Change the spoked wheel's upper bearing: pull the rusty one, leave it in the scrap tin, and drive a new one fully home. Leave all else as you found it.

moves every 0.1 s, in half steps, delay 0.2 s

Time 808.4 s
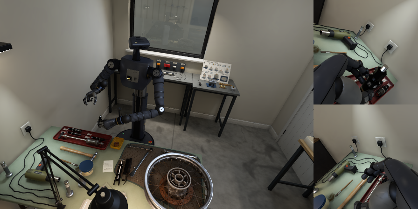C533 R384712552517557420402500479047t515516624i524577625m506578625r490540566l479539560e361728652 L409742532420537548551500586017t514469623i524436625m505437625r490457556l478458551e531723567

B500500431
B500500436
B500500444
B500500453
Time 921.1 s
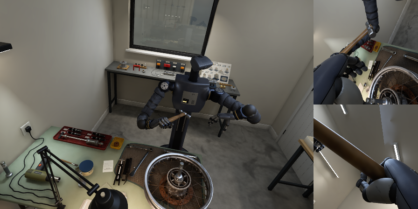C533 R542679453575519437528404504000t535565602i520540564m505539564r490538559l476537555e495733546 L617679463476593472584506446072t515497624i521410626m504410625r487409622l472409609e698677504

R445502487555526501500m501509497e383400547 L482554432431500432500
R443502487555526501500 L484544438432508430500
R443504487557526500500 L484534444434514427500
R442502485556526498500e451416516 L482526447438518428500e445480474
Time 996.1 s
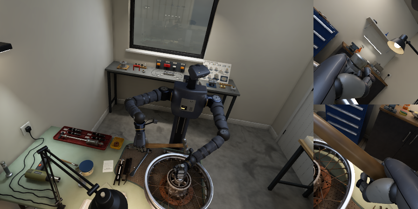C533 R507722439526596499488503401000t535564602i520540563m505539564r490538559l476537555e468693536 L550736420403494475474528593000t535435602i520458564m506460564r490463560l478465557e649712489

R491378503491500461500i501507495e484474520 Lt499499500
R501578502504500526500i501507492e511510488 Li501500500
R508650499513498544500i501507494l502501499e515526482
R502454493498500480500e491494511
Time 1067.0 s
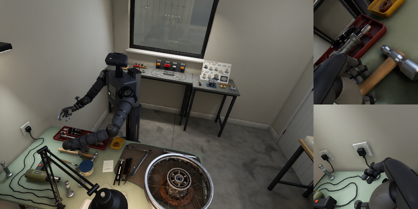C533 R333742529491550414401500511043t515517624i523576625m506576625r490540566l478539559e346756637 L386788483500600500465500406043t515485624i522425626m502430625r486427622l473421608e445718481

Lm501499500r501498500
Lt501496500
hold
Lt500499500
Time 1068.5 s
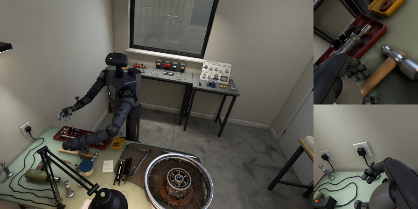C533 R333742529491550414401500511043t515517624i523576625m506576625r490540566l478539559e346756637 L386789483500600500465500406044t515483625i521424625m504424625r488423622l472421609e445718481

L500486500
L500474500
L500462500
L500444500e511470488
L500430500e510464486
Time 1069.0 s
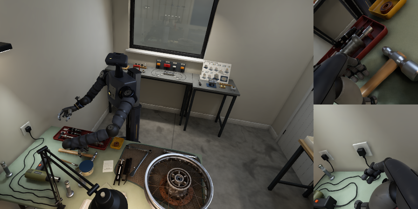C533 R333742529491550414401500511043t515517624i523576625m506576625r490540566l478539559e346756637 L386786483500600500465500406044t515483625i521424625m504424625r488423622l472421609e446717481

L503420501498498501500e521464487
L504416501495494504500t500504500i500496500m500496500r500496500l500496500e529466486
L510420499489486510500t500513500i500488500m500488500r500488500l501491500e547464484
L514428497482478515500t500519500i500481500m500481500r500481500l500483497e565464485
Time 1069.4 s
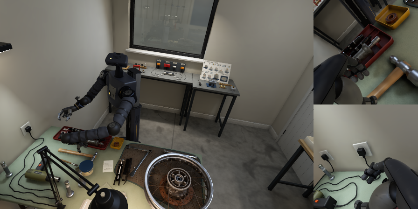C533 R333742529491550414401500511043t515517624i523576625m506576625r490540566l478539559e346757637 L386771483499600499466499406044t515483625i521424625m504424625r488423622l472421609e449710478

L518438496477470518500
L520448496473466521500
L520454498472464524500
L520454498472464524500
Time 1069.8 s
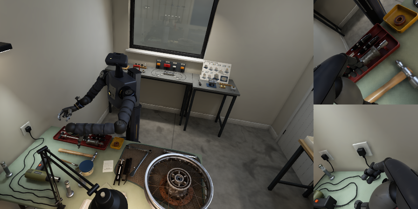C533 R333742529491550414401500511043t515517624i523576625m506576625r490540566l478539559e346757637 L389755482490598485482483403078t515499625i521406626m504407625r488406622l472405607e462702475

L520454496472464524500
L520454496472464524500
L518454496470464523500
L518454496470464523500
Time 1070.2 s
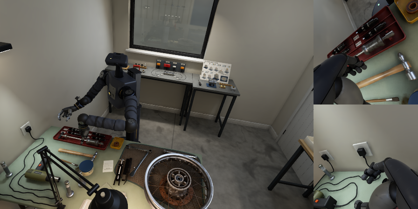C533 R333742529491550414401500511043t515517624i523576625m506576625r490540566l478539559e346757637 L393744480481589459514462409083t515502625i521404625m504404625r488404622l472404606e479697475

L518456496472464524500
L518456496472464524500
L515460495473468521500
L511468496478472518500
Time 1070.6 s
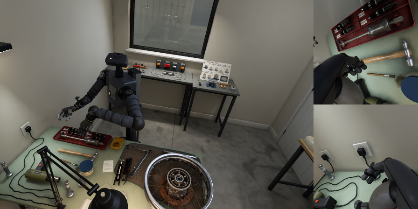C533 R333742529491550414401500511043t515517624i523576625m506576625r490540566l478539559e346757637 L396735478480576438542449425083t515502625i521404625m504404625r488404622l472404606e491694478

L508478497485480511500
L504486499492488507500
L502494499495494504500
L502498499
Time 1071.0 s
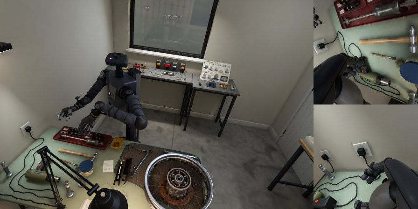C533 R333742530491550414401500511043t515517624i523576625m506576625r490540566l478539559e346757637 L400725476487559420566445448083t515502625i521404625m504404625r488404622l472404606e494692479

hold
hold
hold
hold
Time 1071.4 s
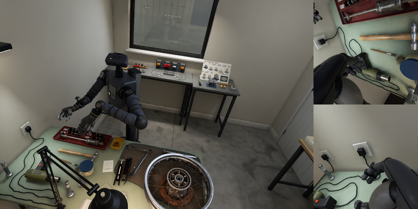C533 R333742529491550414401500511043t515517624i523576625m506576625r490540566l478539559e346757637 L400724476488557419568446452083t515502625i521404625m504404625r488404622l472404606e494692479

hold
hold
hold
hold
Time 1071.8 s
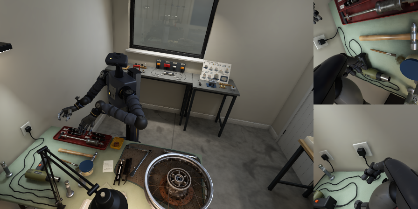C533 R333742529491550414401500511043t515517624i523576625m506576625r490540566l478539559e346757637 L400724476488557419568445451083t515502625i521404625m504404625r488404622l472404606e494692479

hold
hold
hold
hold
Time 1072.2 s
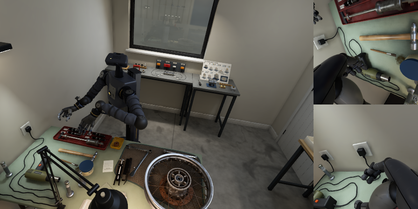C533 R333742529491550414401500511043t515517624i523576625m506576625r490540566l478539559e346757637 L400724476488557419568445451083t515502625i521404625m504404625r488404622l472404606e494692479

done
